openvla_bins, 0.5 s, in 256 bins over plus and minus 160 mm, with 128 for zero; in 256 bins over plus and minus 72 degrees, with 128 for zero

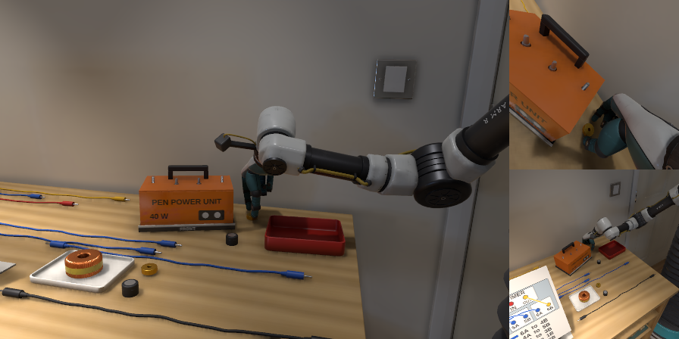R -6 89 871, -3 97 23, -27 -23 93, 18, tips 15 24 125, 15 71 125, 6 43 74, -10 40 66, -21 39 60. Base. Camera 1138, 3 -97 -23

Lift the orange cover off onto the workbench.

129 120 126 128 128 128 48 128 128 128 128 128 128 128 128 128 128 128 128 128 128 128 128 128 128
